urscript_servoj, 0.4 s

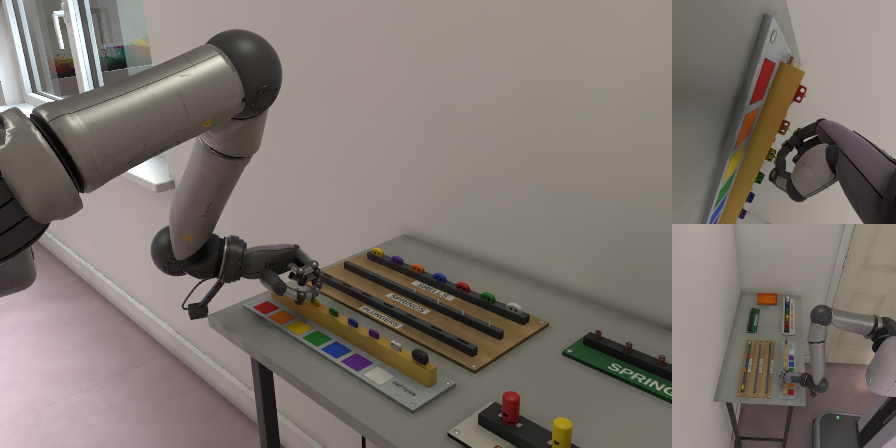R joints 108 0 36 117 43 98 -90, 461 -83 825, 36 -81 -47, 93 36 10, 0, tips 15 34 90, 17 44 92, 6 37 56, -8 35 50. Torso joints 716. Base. Camera 8 -771 1265, 54 75 -38, 80 -60 -5
servoj([1.8889, -0.0065, 0.6234, 2.0464, 0.7583, 1.7119, -1.5632])
rq_move(255)
set_thumb([0.015, 0.034, 0.090])
set_index([0.017, 0.044, 0.092])
set_middle([0.006, 0.037, 0.056])
set_ring([-0.008, 0.035, 0.050])
set_torso([0.716])
set_base([0.000, 0.000, 0.0000])

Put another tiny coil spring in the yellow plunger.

servoj([1.8919, -0.0057, 0.6248, 2.0481, 0.7600, 1.7112, -1.5648])
set_thumb([0.016, 0.038, 0.088])
set_index([0.017, 0.042, 0.090])
set_ring([-0.008, 0.035, 0.049])
